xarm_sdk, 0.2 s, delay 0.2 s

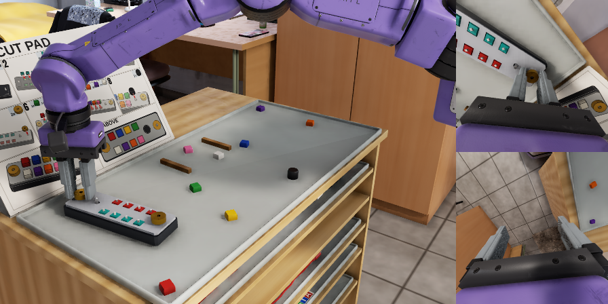R 500 -160 228, 0 0 -100, 0 100 0, 94. L 472 678 48, 0 1 -100, 70 71 1, 23. Base. Camera -256 939 469, 70 -57 -43, -63 -77 -1
right.set_servo_cartesian([499.8, -160.1, 227.8, 179.9, -0.1, 180.0])
right.set_gripper_position(850)
left.set_servo_cartesian([471.5, 678.1, 48.1, 179.7, -0.1, 135.3])
left.set_gripper_position(212)
base.move(0.0, 0.0, 0.0)

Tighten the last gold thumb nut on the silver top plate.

right.set_servo_cartesian([500.2, -159.6, 227.6, 180.0, -0.1, 180.0])
left.set_servo_cartesian([471.5, 678.1, 45.0, 180.2, -0.1, 134.8])
left.set_gripper_position(347)
base.move(0.0, -0.1, 0.0)
